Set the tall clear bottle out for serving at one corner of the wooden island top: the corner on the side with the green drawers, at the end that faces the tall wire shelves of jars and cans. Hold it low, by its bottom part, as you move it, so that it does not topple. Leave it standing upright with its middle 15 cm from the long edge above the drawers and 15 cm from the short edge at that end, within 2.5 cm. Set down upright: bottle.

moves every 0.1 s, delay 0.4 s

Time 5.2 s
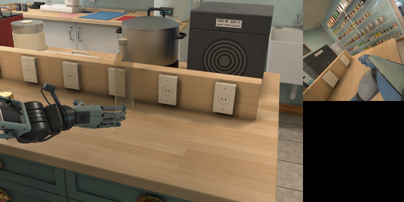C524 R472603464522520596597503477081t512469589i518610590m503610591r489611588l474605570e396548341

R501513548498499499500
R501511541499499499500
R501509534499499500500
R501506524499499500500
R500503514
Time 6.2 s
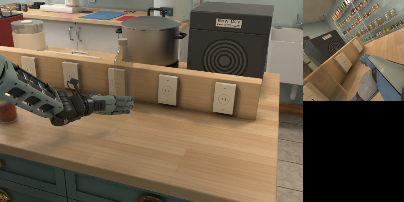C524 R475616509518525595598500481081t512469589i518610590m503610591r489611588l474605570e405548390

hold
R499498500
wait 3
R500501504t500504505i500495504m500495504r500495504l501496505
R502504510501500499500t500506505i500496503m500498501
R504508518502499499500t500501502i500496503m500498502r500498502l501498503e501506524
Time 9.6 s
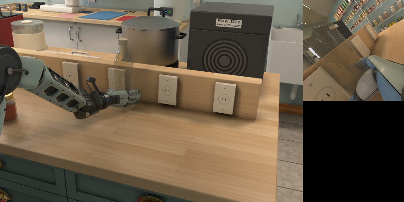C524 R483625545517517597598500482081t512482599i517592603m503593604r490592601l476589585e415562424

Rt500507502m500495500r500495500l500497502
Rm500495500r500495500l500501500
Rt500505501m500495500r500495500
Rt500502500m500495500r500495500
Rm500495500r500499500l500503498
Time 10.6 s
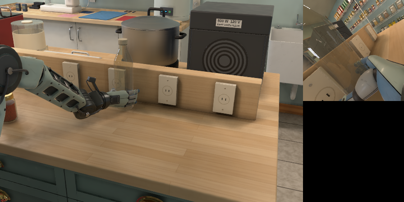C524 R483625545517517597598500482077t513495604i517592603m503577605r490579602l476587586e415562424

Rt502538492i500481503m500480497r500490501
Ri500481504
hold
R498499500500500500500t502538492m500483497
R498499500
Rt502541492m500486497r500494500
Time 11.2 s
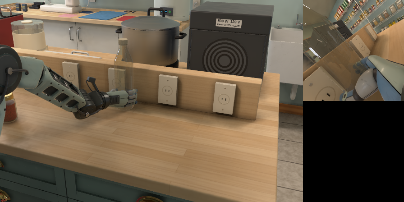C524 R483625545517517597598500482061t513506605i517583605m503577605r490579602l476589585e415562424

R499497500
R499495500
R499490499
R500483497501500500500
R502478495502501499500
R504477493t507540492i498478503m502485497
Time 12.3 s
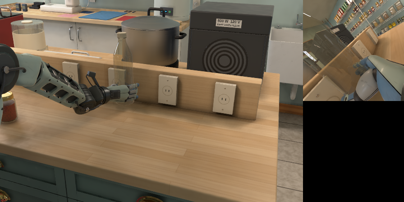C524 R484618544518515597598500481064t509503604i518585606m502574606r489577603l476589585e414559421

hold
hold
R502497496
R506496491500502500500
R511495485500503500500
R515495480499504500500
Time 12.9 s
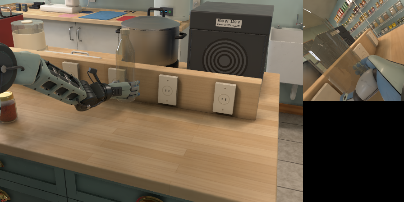C524 R485615542518515597598500482062t512504604i516582606m503574606r489577603l476589585e414558419

R522495473499506500500
R526495468500506500500
R529496465500507500500
R531496462500508499500
R531496462500508499500
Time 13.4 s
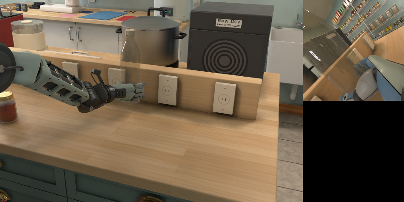C524 R491615535523515596597500477062t512504604i516582606m503574606r489577603l476589585e415557416

R532497461500508500500i500486502e502496490
R532497461500508500500
R532497462500508500500
R532498462499509500500
R532498461499509500500
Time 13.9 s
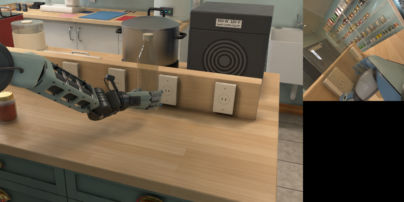C524 R508614515536514592593499463062t512504604i516582606m503574606r489577603l476589585e417554408

R532497461500508500500
R533497461500508500500
R532498462500508500500
R532499462500508500500
R531500463500508500500e507502501
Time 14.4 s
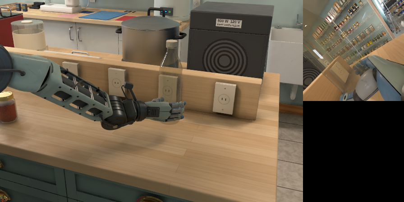C524 R527614493551514585586499449061t512504604i516582606m503574606r489577603l476589585e419553403

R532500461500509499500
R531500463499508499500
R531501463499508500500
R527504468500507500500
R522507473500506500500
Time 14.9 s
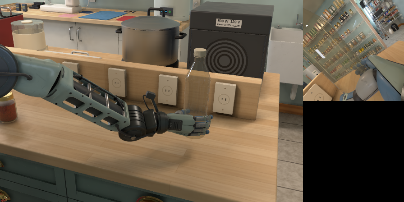C524 R545615471563514577577500437061t512504604i516582605m503574606r489577603l476589585e424553401

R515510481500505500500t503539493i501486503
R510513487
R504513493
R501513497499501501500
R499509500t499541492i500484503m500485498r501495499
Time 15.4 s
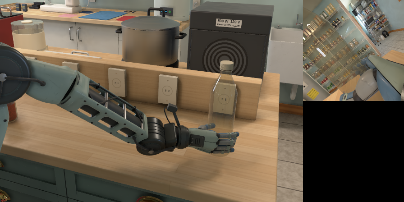C524 R560618453572513568568499427062t513504604i516583605m503574606r489577603l476589585e430555402

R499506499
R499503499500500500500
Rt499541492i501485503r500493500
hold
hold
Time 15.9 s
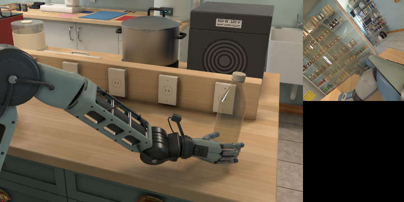C524 R562624451574513566567499426064t515503604i517585605m504574606r490576602l476589585e434557404

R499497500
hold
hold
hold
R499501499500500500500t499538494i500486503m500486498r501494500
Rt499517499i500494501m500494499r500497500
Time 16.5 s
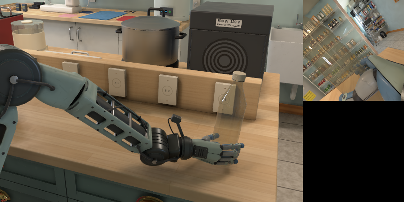C524 R562624451574513566567499426064t514503604i518586605m504574606r489576602l476589585e435557405

Rt500499500i499500500m500501500r500501500
Rt500498500i500502499m500502500r500502500l500502499
Rt499497500i500503499m500502500r500503500l500503498
Rt499497500i500503499m500504500r500504500l500504497
Rt499489499i500509496m500511500r500508500l500508493
Rt499482495i500517489m500518496r500516497l498512489
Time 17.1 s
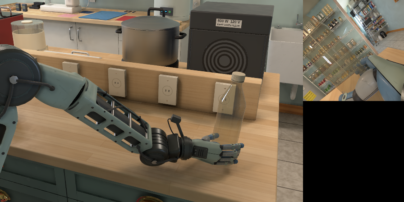C524 R562625451574512566567499426066t514502604i518586605m504575606r490577602l476589585e435557405

Rt500478489i500519486m500523490r500518493
Rt497479485i500513490m500520488r500521488
Rt499488489m500512491l499504496
Rt500495494m500508493r500508494l499503496
Rt501499498r500505496
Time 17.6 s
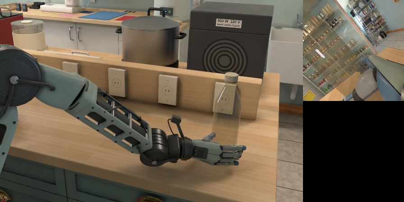C524 R562625451574513566567499426081t513488603i518597600m504588606r490588602l476597578e435557405

Rt501500500l500502498
hold
R497499498
R494499494
R488499489
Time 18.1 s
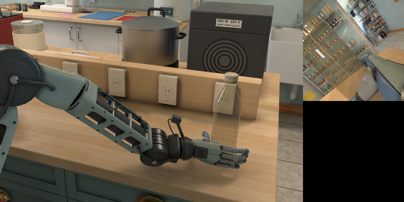C524 R562625451574513566567499426081t512469589i518610590m504610591r490609589l474604571e435557405

R483497484
R477495478
R472491474
R469485472
R469480472
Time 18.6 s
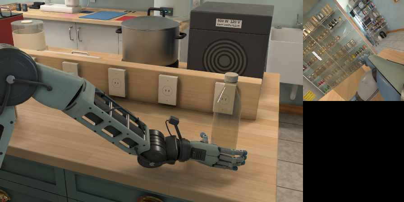C524 R559625448574513566567500426081t513469589i518610590m504610591r490611588l474605570e433556403

R474477476
R480476481
R487479488
R492485493
R496492497
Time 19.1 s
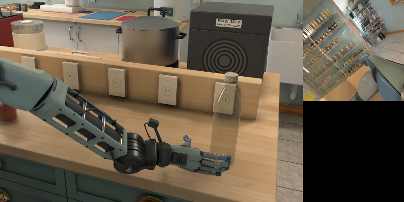C524 R545619435574513566567499426081t513469589i518610590m504610591r490611588l474605570e421549387

hold
R499499501
hold
hold
R499499500
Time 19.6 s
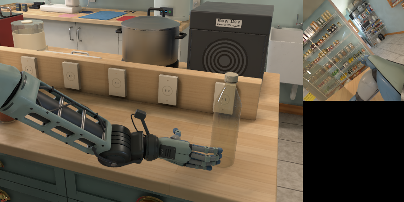C524 R538610429574513566567500426081t513469589i518610590m504610591r490611588l474605570e411546376

hold
hold
hold
hold
hold
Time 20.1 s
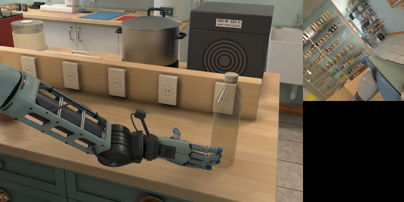C524 R538610429574513566567500426081t513469589i518610590m504610591r490611588l474605570e411546376

hold
hold
hold
hold
hold
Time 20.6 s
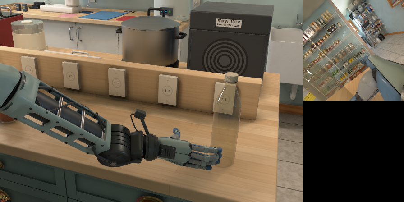C524 R538610429574513566567500426081t513469589i518610590m504610591r490611588l474605570e411546376

done
